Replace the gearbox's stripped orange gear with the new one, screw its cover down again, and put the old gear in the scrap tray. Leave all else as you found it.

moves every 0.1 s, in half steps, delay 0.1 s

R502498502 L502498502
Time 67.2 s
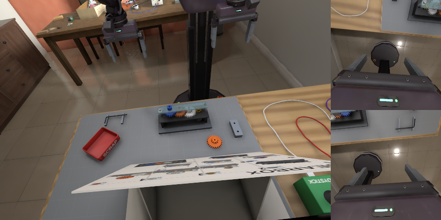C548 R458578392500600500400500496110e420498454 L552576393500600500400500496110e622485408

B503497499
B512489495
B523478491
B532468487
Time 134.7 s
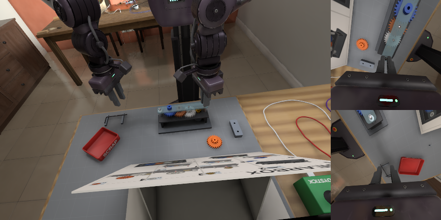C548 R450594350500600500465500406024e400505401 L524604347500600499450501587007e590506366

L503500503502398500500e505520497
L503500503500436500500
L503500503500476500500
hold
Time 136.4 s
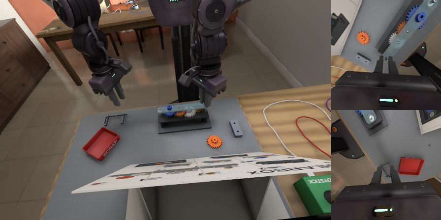C548 R450594350500600500465500406024e400505401 L524604347500600500465500594014e589504366

L502498502500610502500
L502498502500610502500e485472505
L502498500498610500500
L502498502498610500500
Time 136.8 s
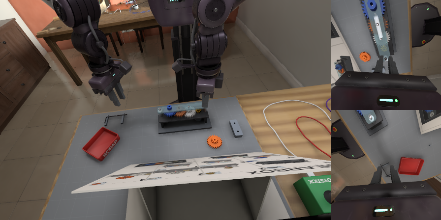C548 R450594350500600500465500406024e400505401 L524604347500600500546500589014e586497367

L502500502500610500500e482476506
L502498502500610500500
L502498500500610500500e478470509
L502498502500610500500e485484505
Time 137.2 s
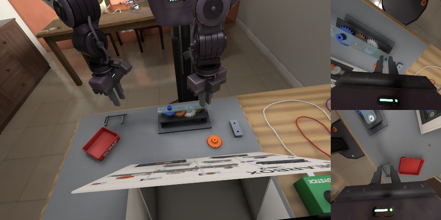C548 R450594350500600500465500406024e400505401 L524604347500600500597500525014e582491369

L502498502500610500500
L502500502500610500500e496496501
L502498500500610502500e498496502
L504500501500610500500e502504498
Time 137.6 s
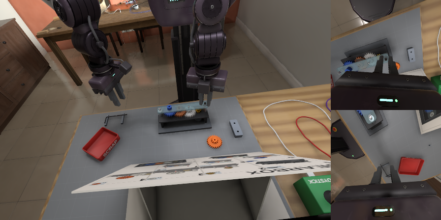C548 R450594350500600500465500406024e400505401 L523604347500600500583500445014e581489370

L503498503500610500500e498504498
L502498502500610500500e498502498
L502498502500610500500e498504498
L502500502500610500500e496502499
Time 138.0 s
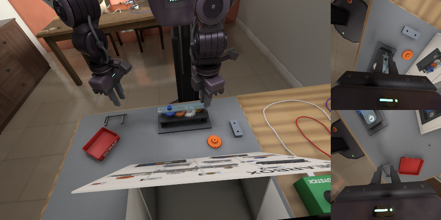C548 R450594350500600500465500406024e400505401 L524604347500600500515500401014e581490370

L502500502500610500500e498502500
L502498502500610500500e498500500
L502498502500610500500e498502498
L502500500500610500500
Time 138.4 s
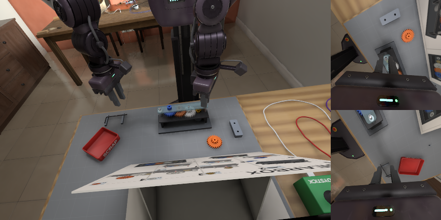C548 R450594350500600500465500406024e400505401 L524604347500600500437500423014e581489370

L502500500500602500500
L502498502500564500500
L501498504500524500500
hold
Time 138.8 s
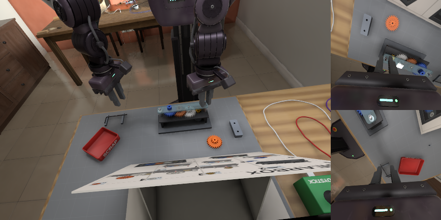C548 R450594350500600500465500406024e400505401 L524604347500600500404500472014e578486371

hold
L504498501500498502486
hold
hold
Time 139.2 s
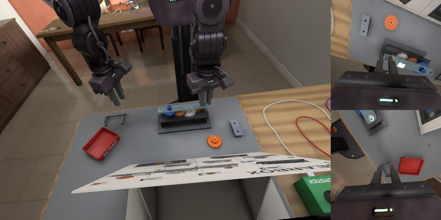C548 R450594350500600500465500406024e400505401 L524604346500600500404499472014e579486371

hold
L502500502500492500500
L502500502500454500500
L502500502500412500500
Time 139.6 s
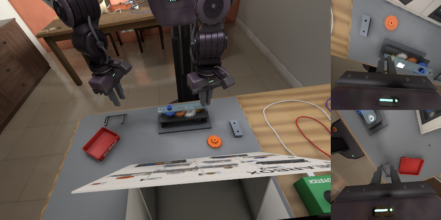C548 R450594350500600500465500406024e400505401 L524604346500600500406499465007e580488371

L502500502500394500500
L502500502500390500500
L502500502500390500500
L502500502500390502500
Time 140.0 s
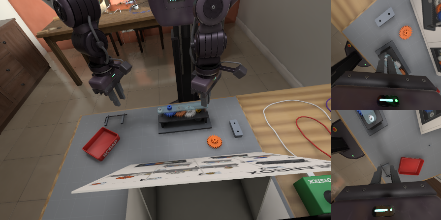C548 R450594350500600500465500406024e400505401 L524604347500600500459500409007e584494368

L502500502500390502500e514528493
L502500502500390502500
L502500502500390500500
L502500502500390500500
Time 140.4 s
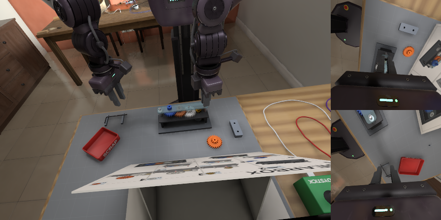C548 R450594350500600500465500406024e400505401 L524604347500600499540499408007e587500367

L502500502500390502500
L502500502500390502500e509526496
L502500502500390500500
L502500502500390500500e498510498
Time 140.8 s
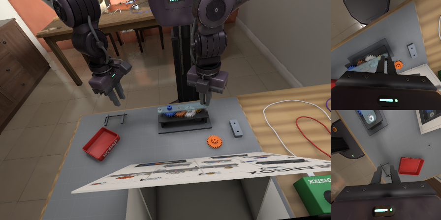C548 R450594350500600500465500406024e400505401 L524604347500600499595500468007e590506366

L502500500500388500500e500506498
L502500500500390500500e500508498
L504500501500390502500e498500500
L504500501500390500500e498500500
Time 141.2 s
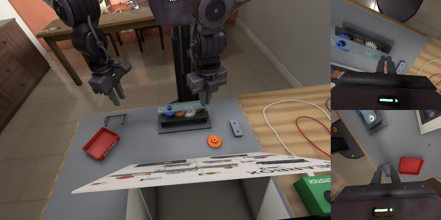C548 R450594350500600500465500406024e400505401 L524604347500600500587500549007e590507366

L504500501500390500500e496500499
L503500503500390500500e496504499
L503500503500390500500e496498499
L503500503500390500500e498506498
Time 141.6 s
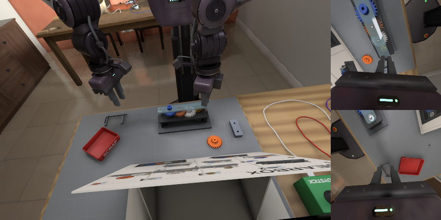C548 R450594350500600500465500406024e400505401 L523604347500600500522500598007e590507366

L503500503500388500500e496500499
L503500503500390500500e498500500
L503500503500390500500e496500499
L503500503500396500500e496500499
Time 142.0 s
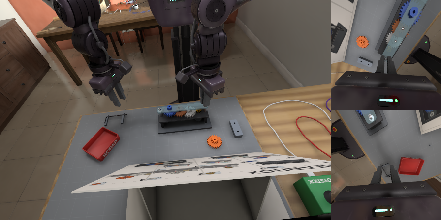C548 R450594350500600500465500406024e400505401 L524603346500600499442500581007e590507366

L503500503500436500500
hold
hold
L503500503500500500500
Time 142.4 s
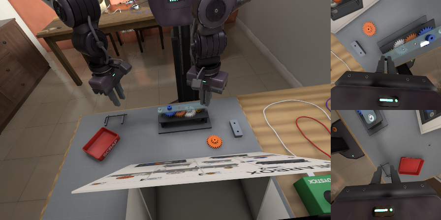C548 R450594350500600500465500406024e400505401 L524603346500600499415500553007e590507366

hold
L503500503500500500515
L503500503500500500507
hold
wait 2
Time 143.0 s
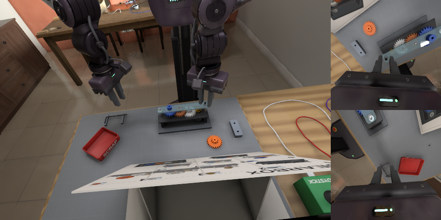C548 R450594350500600500465500406024e400505401 L524604347500600499415500553022e590507366

hold
L502498502500508500500
L502500502500546500500
L502500502500588500500e491478502
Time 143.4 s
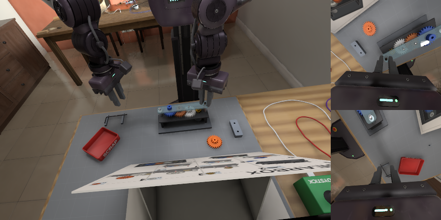C548 R450594350500600500465500406024e400505401 L524604347500600500419500559014e590506366

L502498502500608500500
L502496502500610500500e485470505
L502498502500610500500
L502498500500610500500
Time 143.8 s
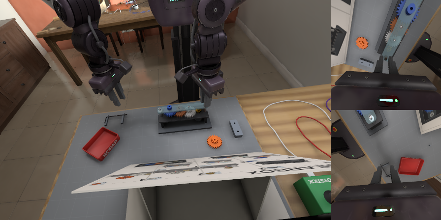C548 R450594350500600500465500406024e400505401 L524604347500600500485500599014e587500367

L502500500500610500500e480470506
L502498500500610500500
L502498502500610500500
L502498502500610502500
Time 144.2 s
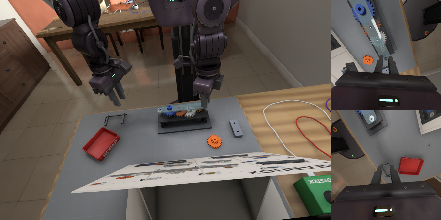C548 R450594350500600500465500406024e400505401 L524604346500600500564500577014e583494368

L503498503500610502500
L503498503498610500500e487486505
L502500502498610500500
L500500502500610500500e492496500
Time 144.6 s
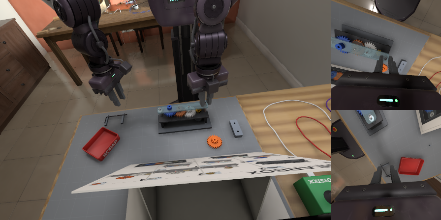C548 R450594350500600500465500406024e400505401 L524604347500600500600500504014e581489370

L502498502500610500500e501506496
L504498501500610500500e500504498
L504500501500610500500e500504498
L502498502500610500500e498502500
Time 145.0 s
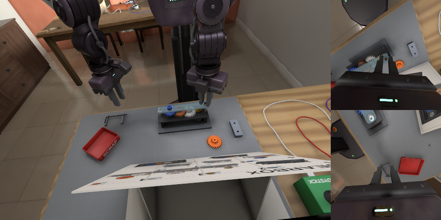C548 R450594350500600500465500406024e400505401 L524604347500600500570500429014e581490370

L502498502500610500500e498500500
L502500502500610500500e498504498
L502500502500610500500e494500499
L502498502500610500500e498504498
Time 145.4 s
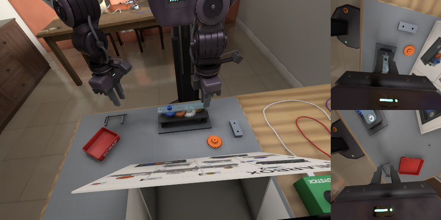C548 R450594350500600500465500406024e400505401 L524604347500600500494500400014e581489370

L502498502500610500500e498500500
L504500501500610500500e498502500
L502498502500610500500
L502498502500604500500
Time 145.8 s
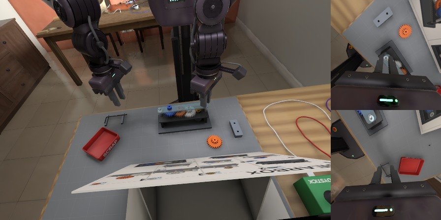C548 R450594350500600500465500406024e400505401 L524604347500600500422500437014e580488370

L502498502500564500500
L502498502500522500500
hold
hold
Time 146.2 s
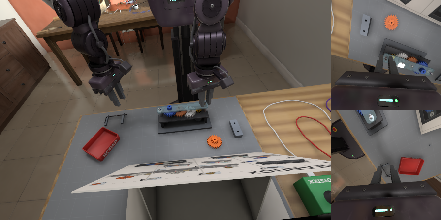C548 R450594350500600500465500406024e400505401 L524604347500600500404500472014e578486371

L503500503500500502486
hold
hold
hold
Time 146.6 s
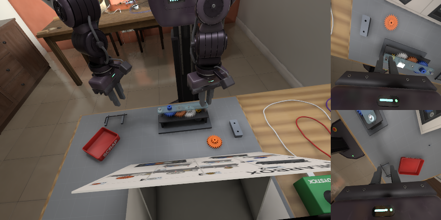C548 R450594350500600500465500406024e400505401 L524604347499600500404499472008e579486371

hold
hold
L502498502500492500500
L502498502500452500500
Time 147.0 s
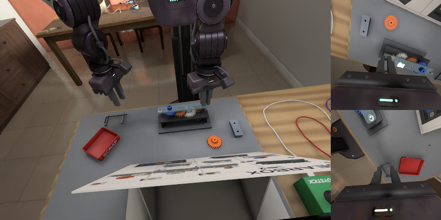C548 R450594350500600500465500406024e400505401 L524604347499600500405499470007e579486371

L502498502500412500500
L502500502500394500500
L502500502500390500500
L502500502500390500500
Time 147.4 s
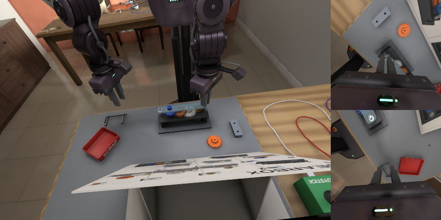C548 R450594350500600500465500406024e400505401 L524604347500600499450499413007e583492369

L502500502500390500500
L502500502500390502500
L502500502500390502500e514528493
L502500502500390502500
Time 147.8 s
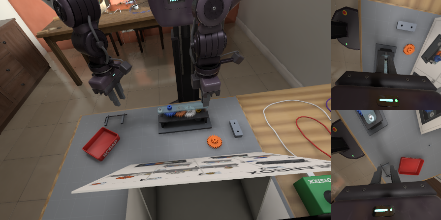C548 R450594350500600500465500406024e400505401 L524604347500600499531499405007e587499367

L502500502500390500500
L502500502500390500500
L502500502500390502500
L502500502500390502500e509524496
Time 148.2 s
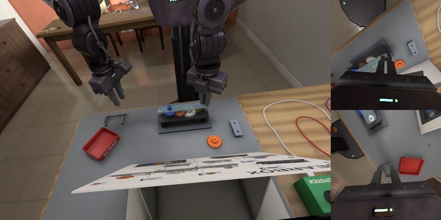C548 R450594350500600500465500406024e400505401 L524604347500600499591500459007e590506366

L502500502500390502500e500508498
L502500502500390500500e496500499
L502500502500390500500e498508498
L502500502500390500500e496500499
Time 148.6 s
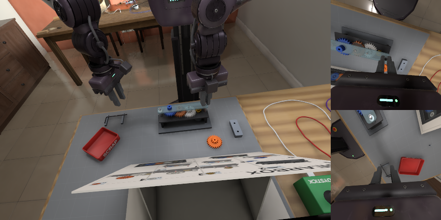C548 R450594350500600500465500406024e400505401 L524604347500600499591500540007e590507366

L503500503500390502500e500502500
L503500503500390502500e500502500
L502500502502390500500e500506498
L502500502502390500500e494498499
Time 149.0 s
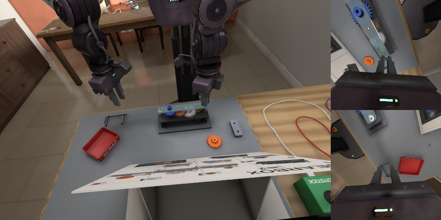C548 R450594350500600500465500406024e400505401 L524604347500600500531500595007e590507366

L502500502500390500500
L502500502500390500500e496502499
L503500503500390500500e498500500
L503500503500390500500e498498500
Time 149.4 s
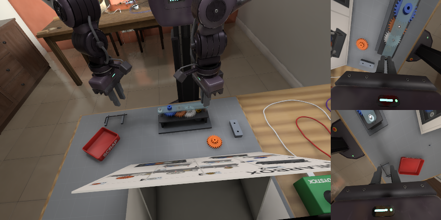C548 R450594350500600500465500406024e400505401 L524604347500600500451501587007e590507366

L502500502500396502500e498498500
L502500502500436500500
L502500502500478500500
hold
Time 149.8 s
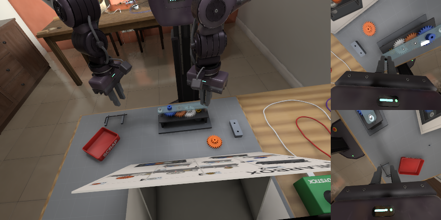C548 R450594350500600500465500406024e400505401 L524604347500600500415500553007e590507366

hold
L502500502500500500537
hold
hold
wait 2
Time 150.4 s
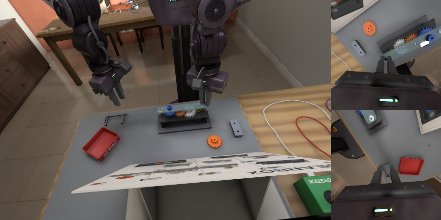C548 R450594350500600500465500406024e400505401 L524604347500600500415500553023e590507366

hold
hold
hold
L502496500500502502500
L500486502500506502500
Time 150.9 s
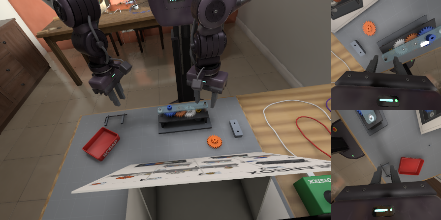C548 R450594350500600500465500406024e400505401 L524604347500600500415500553044e590507366

L491476502500512500500
L471478500500536500500
L451486500500564500500e444478496
L443494500500578500500
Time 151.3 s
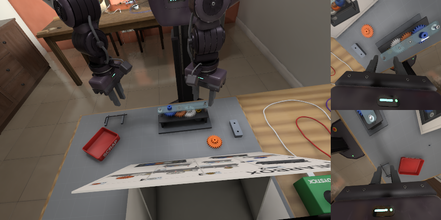C548 R450594350500600500465500406024e400505401 L519600346499600500428500569044e584503365

L443496498500584500500
L449496499500578500500
L455498501498566500500
L465498501498544502500
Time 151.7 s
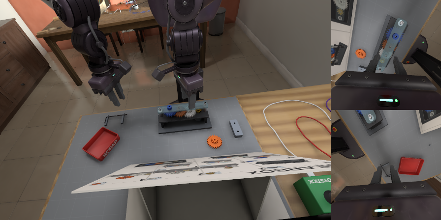C548 R450594350500600500465500406024e400505401 L507599346500600500479500598044e571500366

L477498501500524502500e471492504
L489498502500512500500e481496502
Le492502500
L502500502
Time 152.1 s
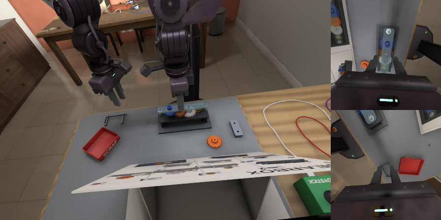C548 R450594350500600500465500406024e400505401 L502599346500600500497500600044e568499366

hold
hold
L502516500
L502532500
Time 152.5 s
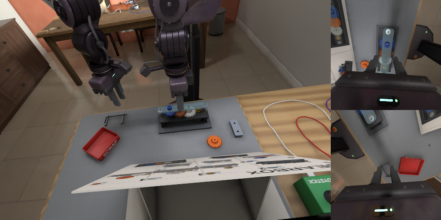C548 R450594350500600500465500406024e400505401 L502601346500600500496500600044e567500366

L503534503
L502524502
L502514502
hold
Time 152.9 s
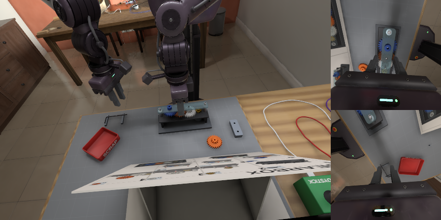C548 R450594350500600500465500406024e400505401 L502607346500600500496500600044e566504365

L503498503
hold
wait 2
L502498502500498502460
L502498502500498502460
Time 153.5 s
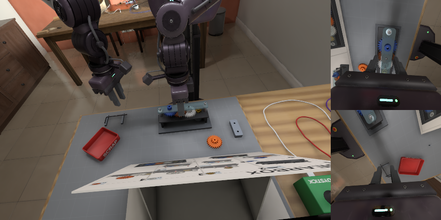C548 R450594350500600500465500406024e400505401 L502607346500600500496500600044e567504365

L502500502500500500460
hold
L502498502500500500470
hold
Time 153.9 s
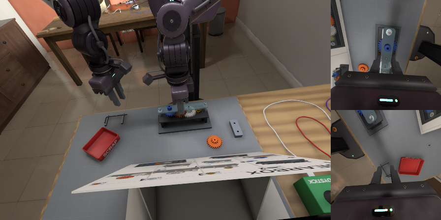C548 R450594350500600500465500406024e400505401 L502607346500600500496500600029e567504365

hold
L504494501
L504490501
L502488502
L502490502
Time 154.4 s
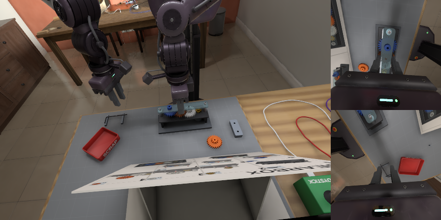C548 R450594350500600500465500406024e400505401 L502605346500600500496500600029e567503365

hold
hold
hold
R502498502500500500508 L502482502
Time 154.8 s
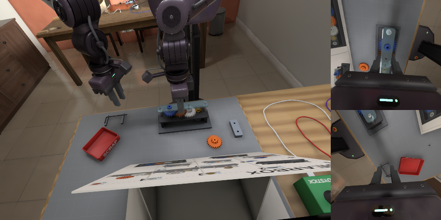C548 R450594350500600500465500406024e400505401 L502605346500600500496500600029e567503365

L505466503
L522462505e519474506
L543468507e538474506
L572480509e562484505
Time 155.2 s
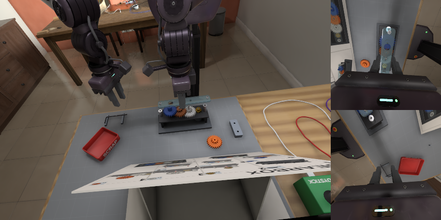C548 R450594350501600500465500406032e400505401 L506598346500600500496500600029e573498366

R508500502 L594492512e582488509
R525500499e519484479 L603498514e586488517
R546502498e534474466 L603498514
R573504493e548480449 L603500514
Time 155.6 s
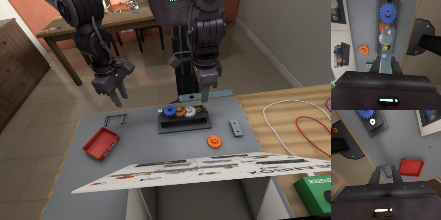C548 R455594350500600500465500406032e404502398 L528597349499600500496500600029e592495370

R596506492e563490436 L601500514
R608508491 L601500514
R610508491 L603498514
R604506492500500500500 L603498516
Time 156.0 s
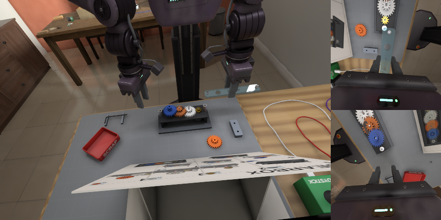C548 R477597347500600500465500406032e418501384 L550597351499600500496500600029e612495379

R591506493 L601498516
R564504495e556502469 L599498513
R539502498e536498483 L597498513e569526560
R516500501 L589498513e563530561
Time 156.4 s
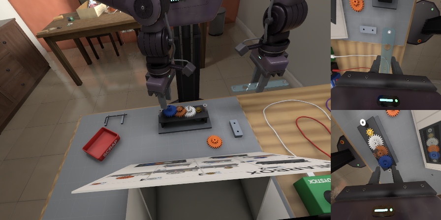C548 R492598346500600500465500406032e430501376 L572597354499600500496500600029e629499392

L579500513
L558498508
R496500501 L534498505
L514498503
